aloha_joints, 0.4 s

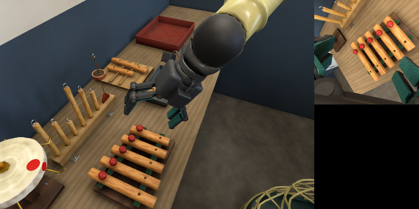R joints 148 24 47 110 108 47 145, 751 -16 228, 53 13 -84, -80 -25 -55, 112. Torso joints 403. Base. Camera 667 278 592, 14 -66 -73, -98 -21 0
[2.580, 0.420, 0.829, 1.913, 1.883, 0.827, 2.537, 1.00, 0.403, 0.000, 0.000, 0.000]

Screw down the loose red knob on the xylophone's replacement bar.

[2.643, 0.481, 0.818, 2.019, 1.760, 0.742, 2.524, 1.00, 0.403, 0.000, 0.000, 0.000]
